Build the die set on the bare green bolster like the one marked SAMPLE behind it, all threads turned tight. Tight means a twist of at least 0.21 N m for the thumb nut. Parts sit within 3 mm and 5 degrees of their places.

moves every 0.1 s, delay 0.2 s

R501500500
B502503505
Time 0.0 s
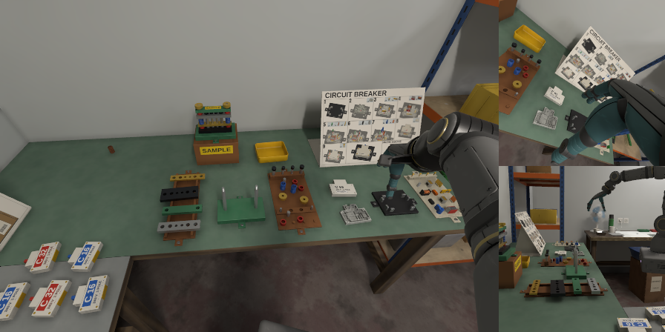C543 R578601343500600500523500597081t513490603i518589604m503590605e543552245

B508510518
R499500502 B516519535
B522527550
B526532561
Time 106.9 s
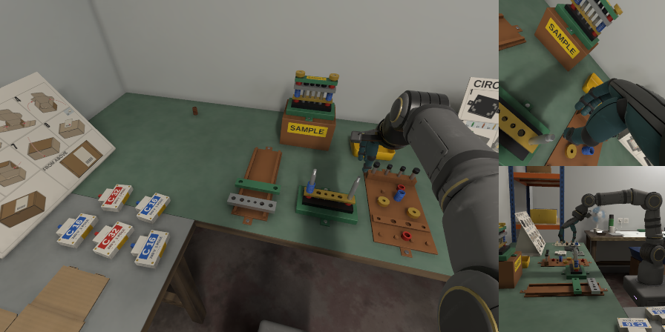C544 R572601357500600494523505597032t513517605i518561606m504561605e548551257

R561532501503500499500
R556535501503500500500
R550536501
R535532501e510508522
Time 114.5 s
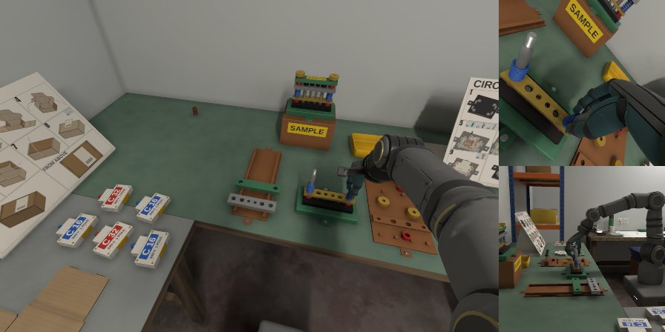C544 R566617350497600491523510597017t513524606i518553604m503554603e549550253

R500467500t500495499i500504501m500505502
R500457501t500499499i499502500m500500501
R501459501
R501468500t500501500m500499500
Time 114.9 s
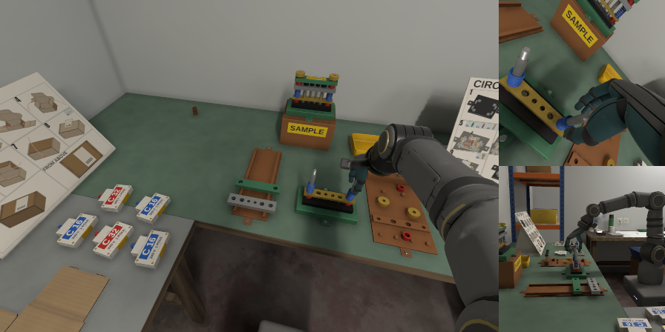C544 R566610350497600491523510597031t512517605i518560605m503561605e549549252

R501481500
hold
hold
hold
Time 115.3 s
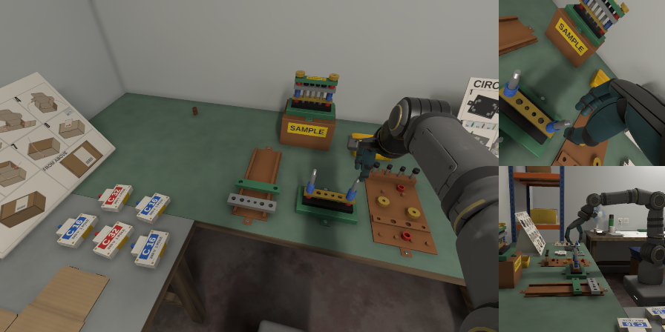C544 R566600350497600491523510597030t512518604i517561605m503560605e549549251

hold
R494495500t500494500i500506500m500506500
R485491501t500493500i500507500m500507500
R468490501501500500500
R453494502502500499500
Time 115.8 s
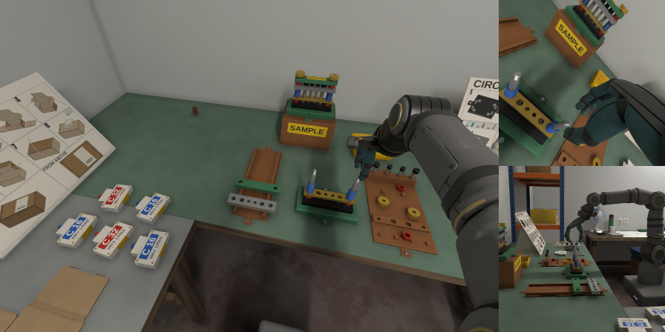C544 R565599350497600491523510597035t512516604i517563605m503563605e549549251

R441499501502500499500
R435503501503500499500
R432508501503500499500
R432512502503500499500
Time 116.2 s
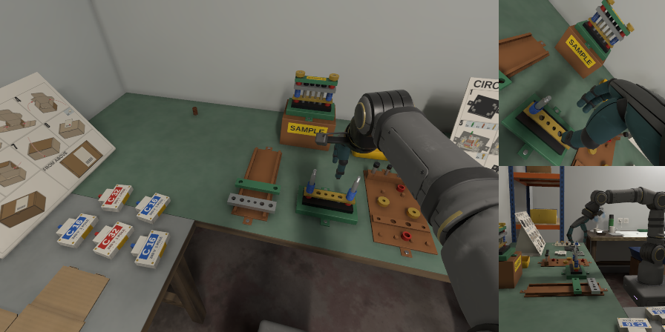C544 R549597350498600493523508597043t512512604i517567605m503567605e548549249

R433516502503500500500
R434520502503500500500
R437527501
R441533501502500500500
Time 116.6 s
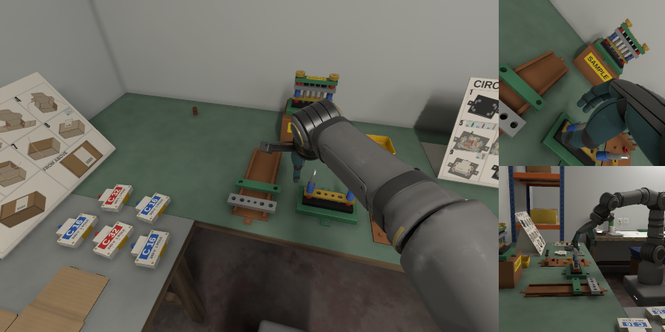C544 R526601351499600496523504597043t512512604i517567605m503567605e546549250

R451540501502500500500
R462544501502500500500
R478540500
R490531500
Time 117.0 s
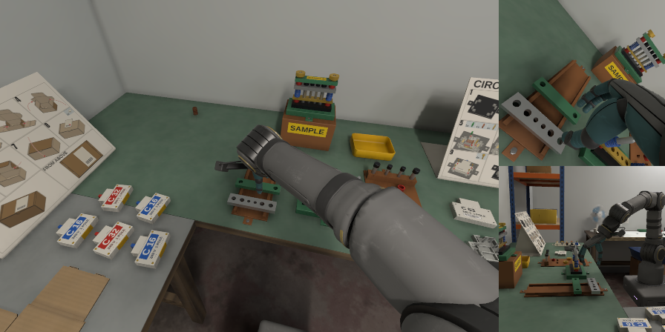C544 R507613351500600499523501597043t512511604i517567605m503567605e542550258

R497518500
hold
hold
hold
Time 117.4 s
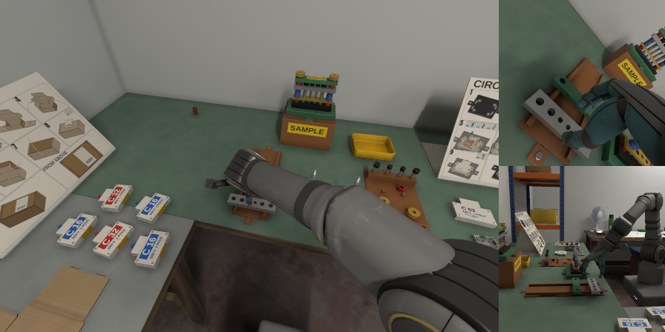C544 R502623351500600499523501597043t512511604i517567605m503567605e540551262

hold
R501507500
R500516500
R500522501
R500521501
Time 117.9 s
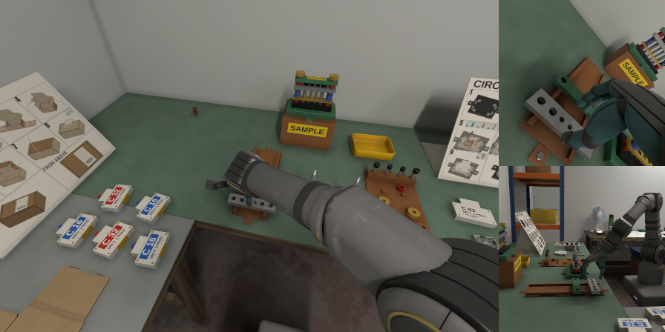C544 R502624351500600500524501597043t512511604i517567605m503567605e540551263

R501514500
R501507500
hold
hold
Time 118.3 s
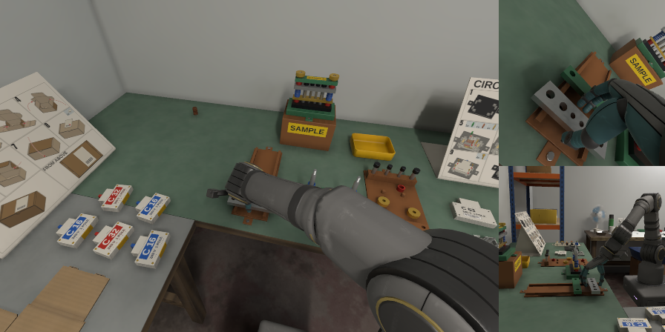C544 R502631351500600499523501597043t512511604i517567605m503567605e539552265

hold
Rt500504500i500497500m500498500
Rt500506500i500495500m500496500
hold
Rt500505500i500495500m500496500
Rt500504500i500496500m500496500
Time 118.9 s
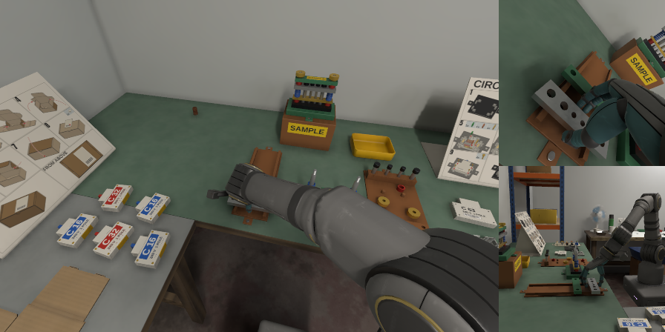C544 R502631351500600499523501597039t513514604i517565605m503566605e539552265

Rt500499500i500496500m500496500
Ri500496500m500496500
Ri500498501m500496501
Ri500501500m500496500
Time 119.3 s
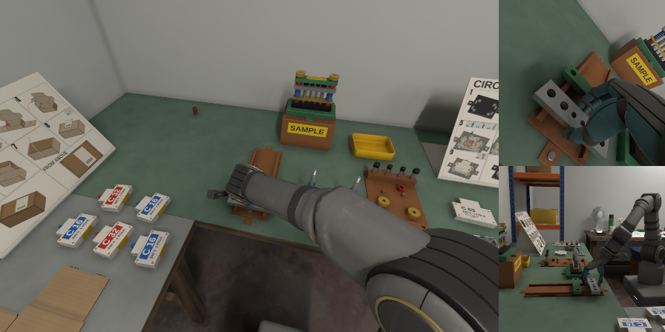C544 R502631351500600499523501597031t513517605i517560605m503561605e539552266

Rt501508499i500496499m500499500
Rt501516497i500492498m500498499
Rt502522495i500488497m500496498
Rt501520495m500494498
Rt502520494i500487496m500492497
hold
Rt501519495
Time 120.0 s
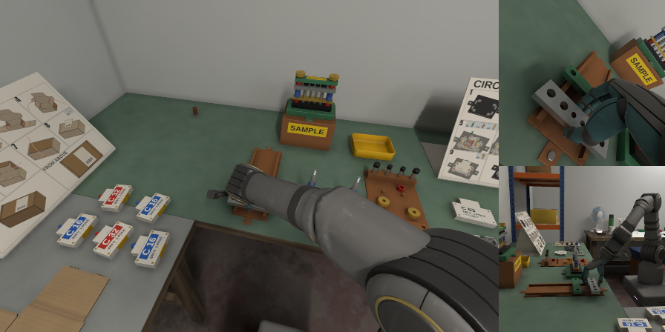C544 R502631351500600499523501597027t513519604i518558605m503558605e539552265

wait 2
R501492500
R503482500
R509467500501500500500
R517455501
R529448501
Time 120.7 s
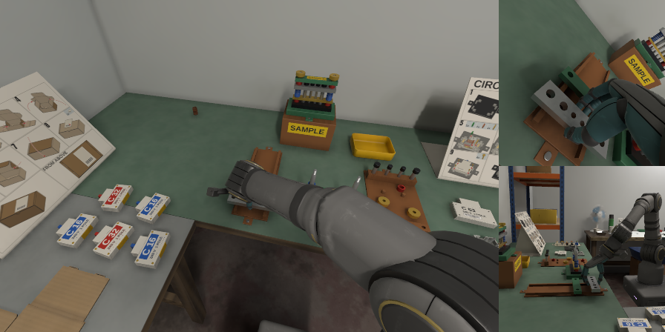C544 R502629350500600499523501597027t512518604i518557605m503558605e539552264

R539447501
R548451501
R553457501
R557463502
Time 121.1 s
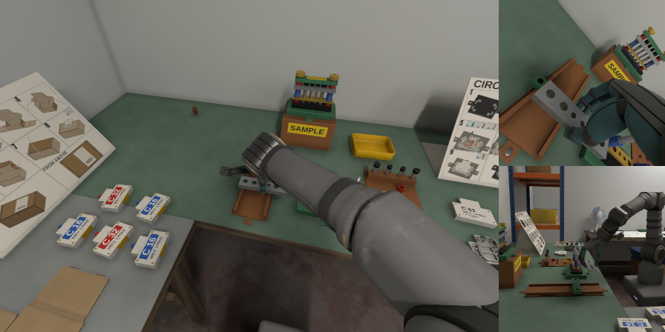C544 R512612351500600500523500597027t512518604i518557605m503558605e542551256

R560468502
R563474502
R564480502
R560490502t502520494m501493498
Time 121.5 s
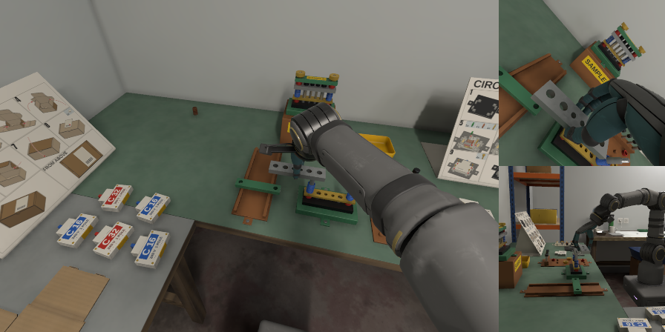C544 R532599352500600500523500597027t512518604i518557605m503558605e546549250

R552501501
R535510501
R519514500
R508511500
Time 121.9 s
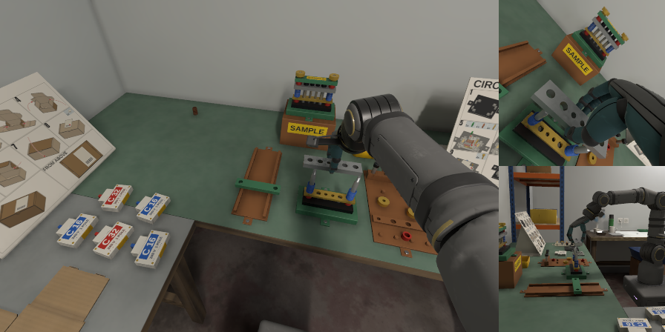C544 R551597353500600500523500597027t512519604i518557605m504558605e547549248

R503506500
hold
hold
R500499500499500500500
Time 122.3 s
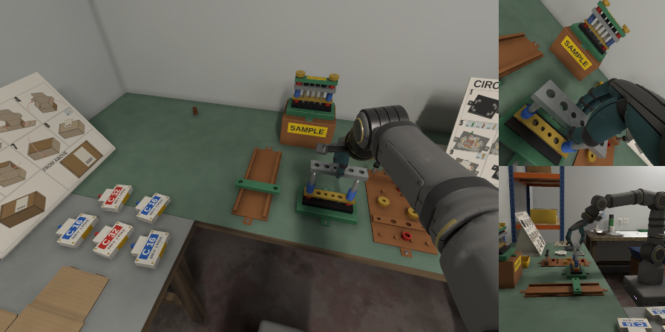C544 R554600353500600500523500597027t512519604i518557605m504558605e548549248

hold
hold
hold
R501499500500501499500
R501501500500502498500t503520495
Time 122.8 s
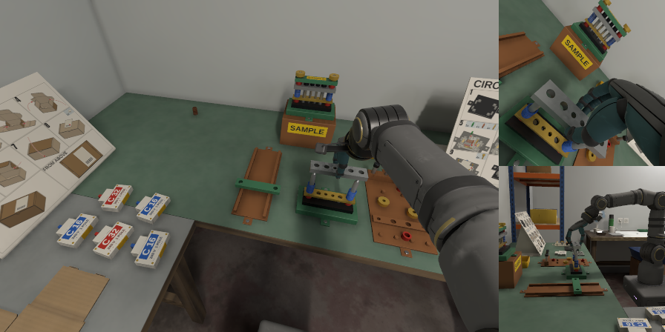C544 R554601352500600499523501597027t512519604i518557605m504558605e547549248

R501506500
R500511500
R500515500500501500500
R500517501
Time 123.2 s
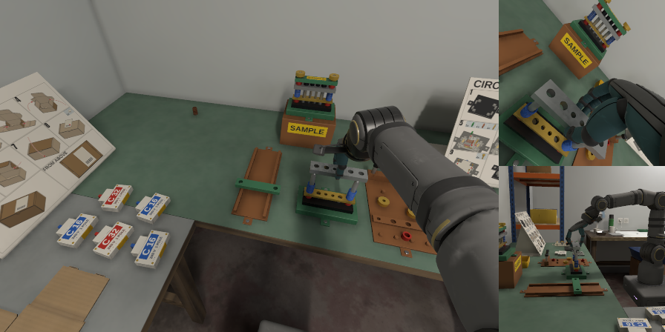C544 R554602353502600499525500597027t513518604i518557605m504558605e547549248

R501519500
R501521500
R501520500
R500516500
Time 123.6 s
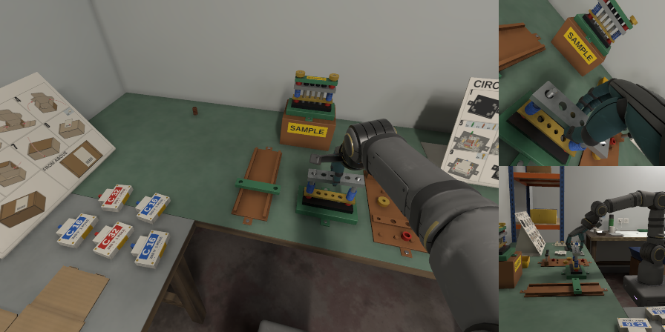C544 R554608353502600499526500597027t513518604i518557605m504558605e547549249

R500510500
hold
hold
hold
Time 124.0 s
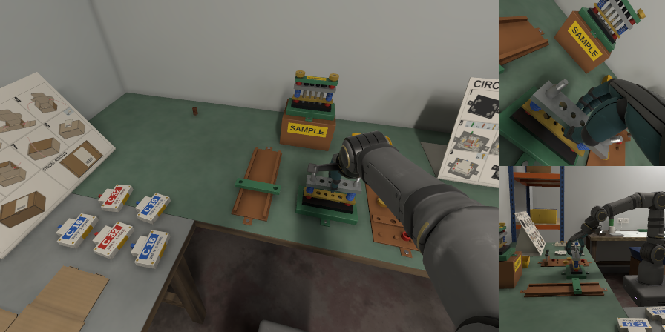C544 R554613353502600500526500597027t513518604i518557605m504558605e547549250

hold
R501499500
R501500500t501510498i499493499m500496499
Rt499500500i500499500m500499500
Rt500499500i500501500m500501500
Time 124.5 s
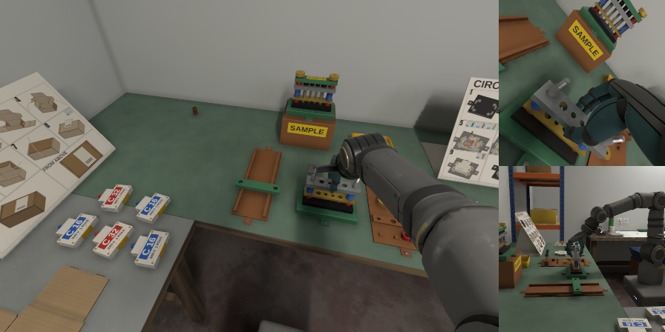C544 R554614353502600499526500597027t513518604i518557605m504558605e547549250

Rt500499500i500502500m500502500
Rt500499500i500502500m500502500
Rt500498500i500503500m500503500
R501495500t500494500i500506500m500506500
R501489500t500496500
R501478500
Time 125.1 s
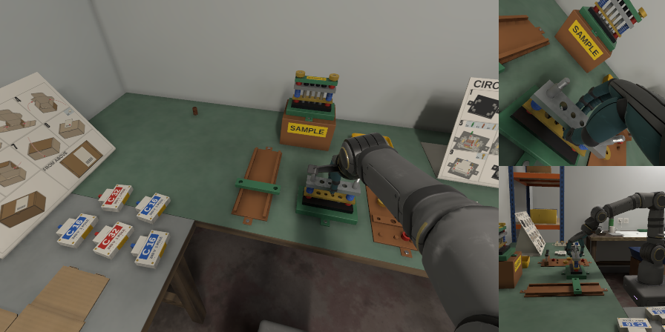C544 R554614353502600499526500597033t512516605i518561605m504561606e547549250

R500468501
R500464500m499501500
R500469500i499501500
R501479500
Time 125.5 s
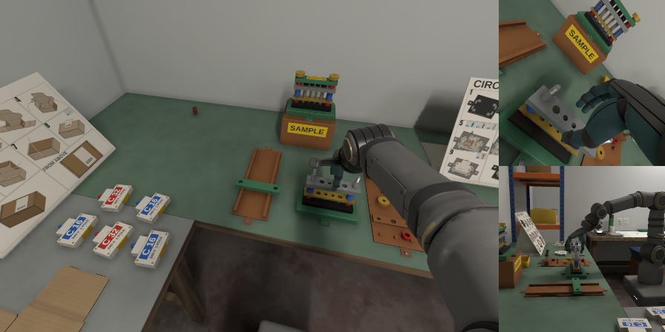C544 R554608353502600499526500597042t512512605i518566605m504566606e547549249

R501489501
hold
hold
hold
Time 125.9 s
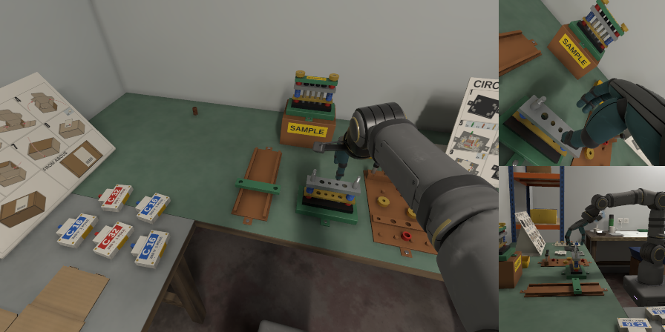C544 R554599353502600500526500597043t512512605i517566605m503567606e547549248

hold
Rt500498500i500504500m500496498
Rt500491501i498511501m501482489
Rt501483500i497518500m501472473
Rt501481498i496518498m502476465
Rt500486498m501487471
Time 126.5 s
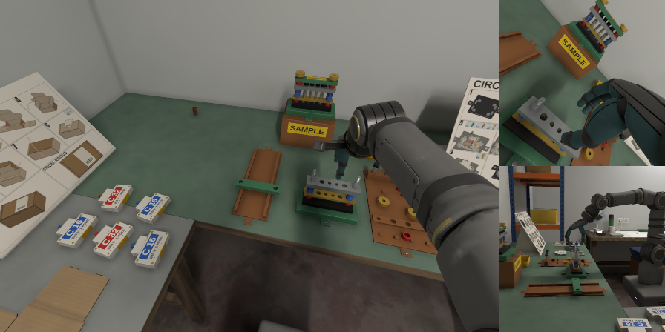C544 R554599353502600499526500597044t512509605i517571606m503561603e547549249

Rt500492498
Rm500498494
Rm500500495
hold
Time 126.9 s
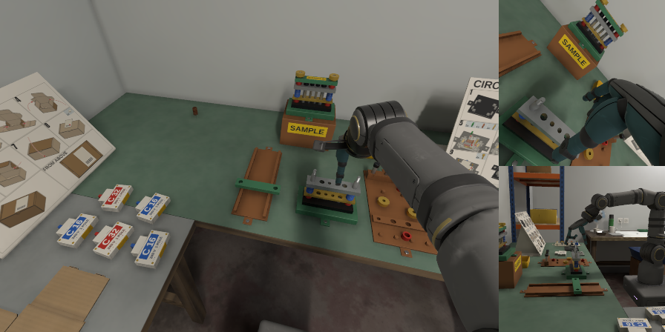C544 R554599353502600499526500597059t513490604i513587605m505537567e547549249

hold
hold
R506496503t500508501i500495501
R514493507t500512497i500490495
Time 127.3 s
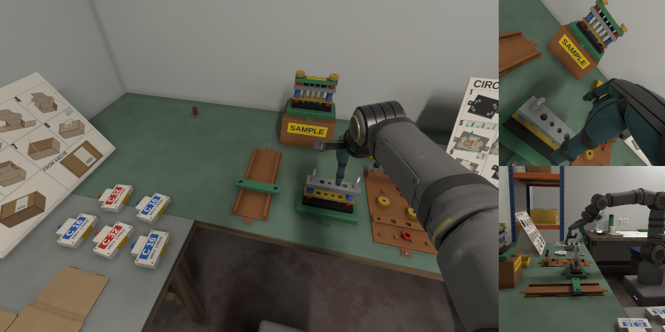C544 R554599353502600499526500597060t513489603i513587605m505537562e547549249

R530494514t500515491i500488491
R543499521500499500500t500513487i500491489
R554505526t500511489i500492489
R559511529501499500500t500511494i500491494
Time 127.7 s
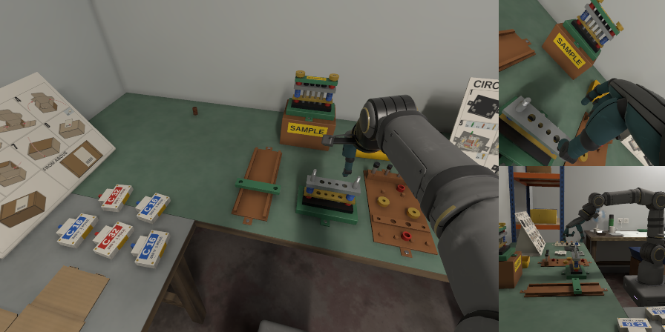C544 R560597356501600499526500597039t513504599i513573600m505537562e548549251

R561515529t501511497i501490496
R561518529501499501500t501505499i501491499
R561522529t501502500i501495500
R559526528i500496500e519520546
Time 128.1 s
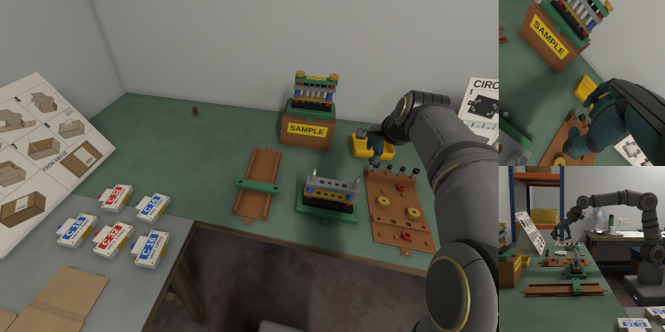C544 R579601365501600499525500597021t514516591i514563592m505537562e550551263

R554530526i500498500e520522542
R546532522501499500500t500502500
R533529516t499500500i500499500
R520524509t500504498i501495498m500500499
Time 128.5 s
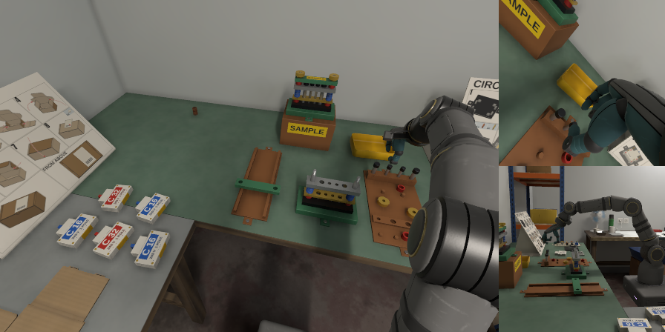C544 R598610375500600499524501597018t514517591i514558592m505537562e556557279

R509515504t500501500i500499500m500500501
Rt500505499i500496499m500500499
Rt500501501i499502501m500500501
Ri500502500
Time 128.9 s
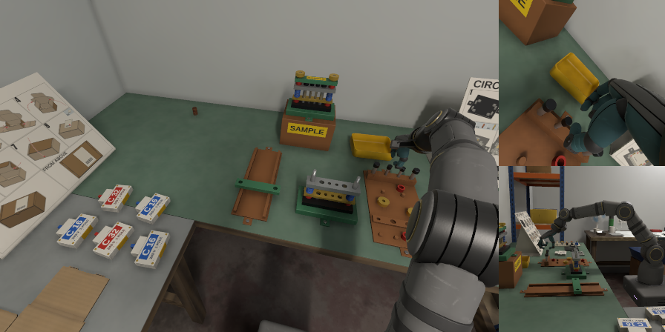C544 R605618378500600500523500597014t514520590i514556591m505537562e561562286

hold
hold
hold
R500506500
R500513500
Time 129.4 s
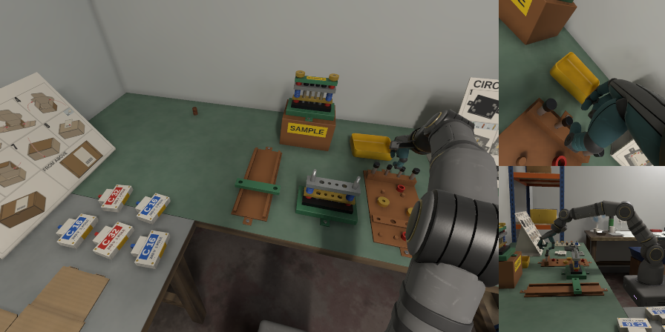C544 R605618378500600500523500597014t514521591i514557591m505537562e561562286

R500518500
R500517500
R500512500
hold
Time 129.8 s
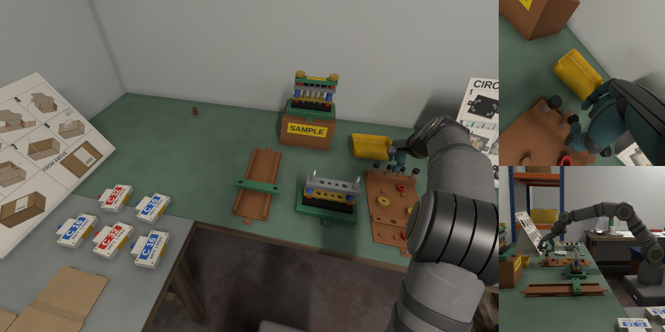C544 R605622378500600500523500597014t514521591i514558591m505537562e561563286

hold
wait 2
Rt500505500i500495501
hold
hold
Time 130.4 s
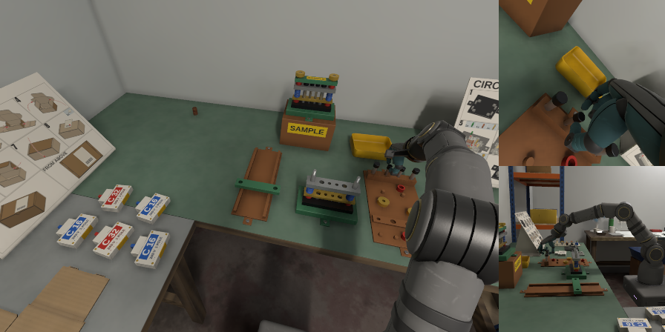C544 R605625378500600500523500597014t514521591i514558591m505537562e561563287

Rt501503500i501494500
Ri501494499
Ri501494499
Rt500498499i500499499
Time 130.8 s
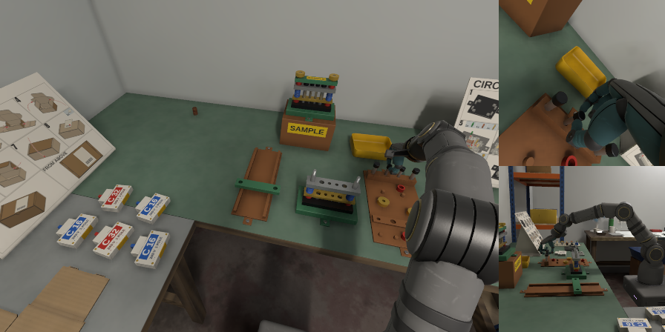C544 R605625378500600500523500597006t514526591i515552592m505537562e561563287

Rt500501498i500498498m500500499
Rt500504498i500496498m500500497
Rt500504498
Rt501504499i501496499m500500497
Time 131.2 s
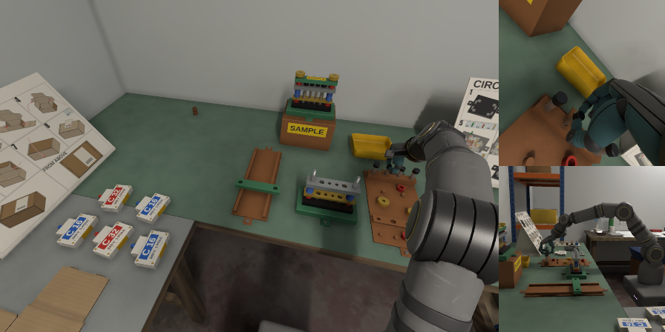C544 R605625378500600500523500597005t515525590i515549591m505537562e561563287

Rt501505499i501496499m500500497
hold
Rt500505498i500495498m500500497
hold
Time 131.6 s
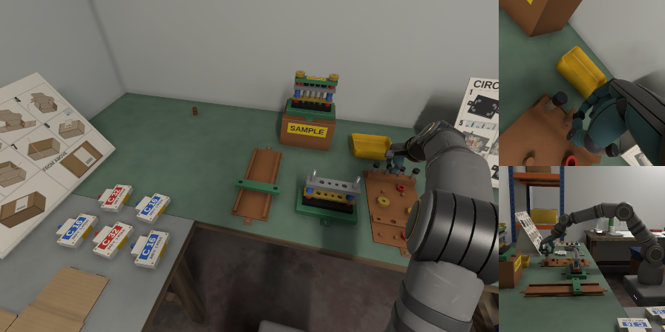C544 R605625378500600500523500597003t515526590i516548592m505537559e561563287

hold
R500492500i501495498m500500498
R500483500
R500472500
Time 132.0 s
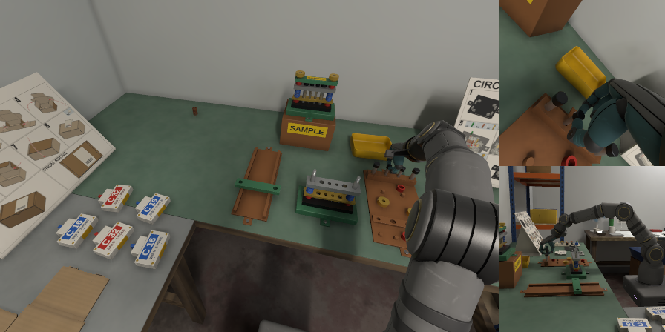C544 R605625378500600500523500597003t515527590i515548592m505537556e561563287

R500466499m500501498
R492466496
R482469491
R467472485501500500500
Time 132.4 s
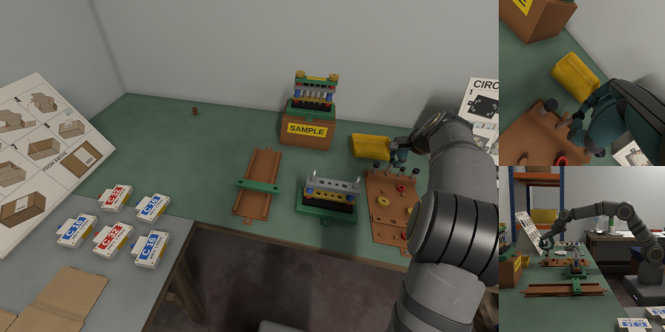C544 R605617378500600500523500597003t515527590i515548592m505537554e561562286

R456475479
R447478475501500500500
R443480473501500500500
R442483473501500500500
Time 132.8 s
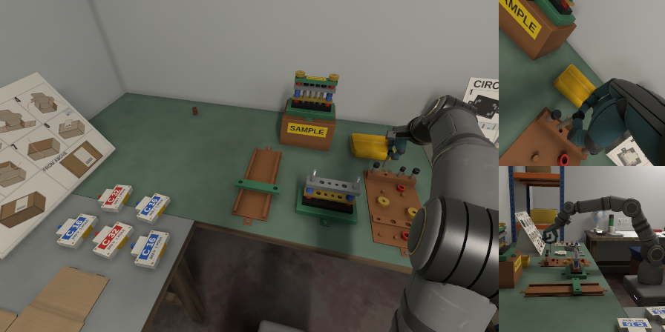C544 R596607374500600501523499597004t515527590i515548592m505538553e555557278

R441485473501500500500
R441487472501500500500
R441489473
R447494475501500500500
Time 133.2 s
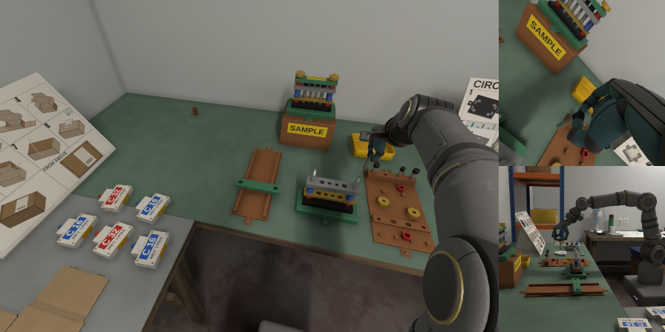C544 R576601365501600503523497597004t515527590i515548592m505538553e549551262

R455499479
R469505485
R482509492
R492508497
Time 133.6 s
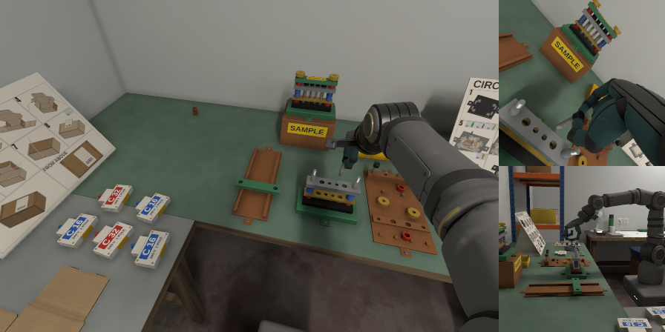C544 R557599356501600504523495597004t515527590i515548592m505538553e548549250

hold
hold
R501500500
hold
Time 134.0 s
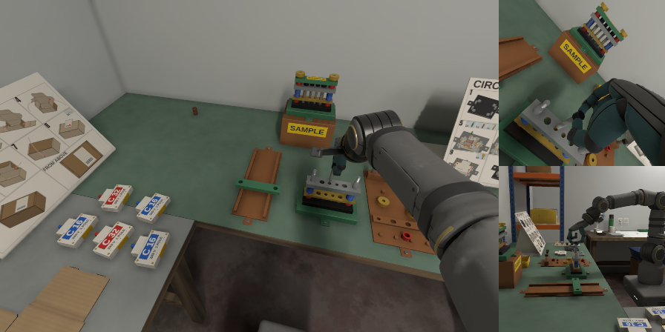C544 R552601354501600504523495597004t515527590i515548592m505538553e548549247

hold
R502501500
R502502500501500501500
R502503499502500502500
R502504499
R502505500
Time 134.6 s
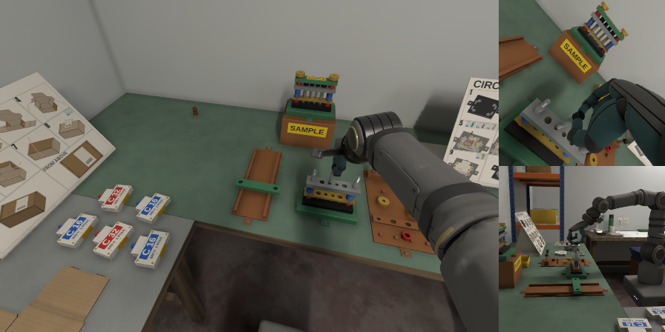C544 R553602353500600505523495597004t515527590i515548592m505538553e548549247

R501505500
R501504501
hold
hold
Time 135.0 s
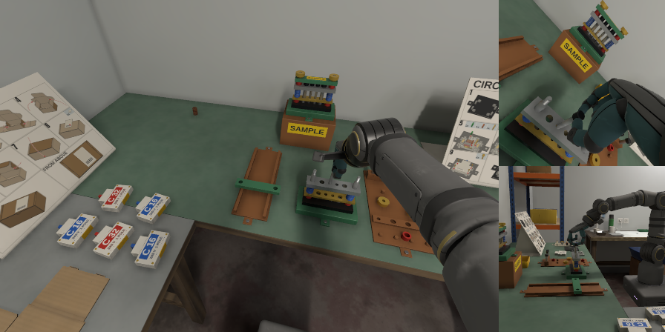C544 R553603353499600506523494597004t515527590i515548592m505538553e548549246

hold
R500506500
R500512500
R500520500
R501524500
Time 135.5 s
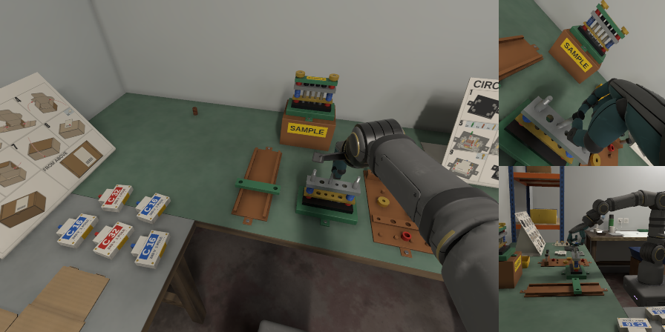C544 R553604353499600506523494597004t515527590i515548592m505538553e548549247

R501523500
R501519500
R501512500
hold
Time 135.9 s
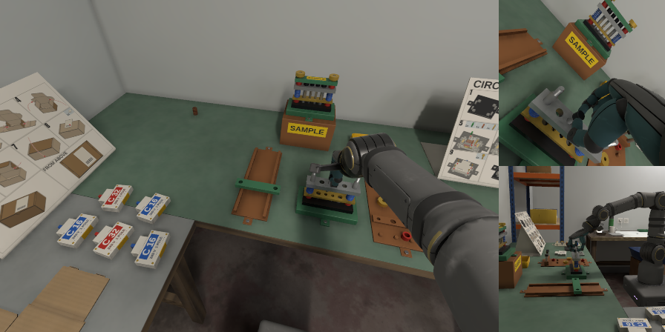C544 R553611353499600506523494597004t515527590i515548592m505538553e548549248

hold
hold
hold
Rt501502499i501497498
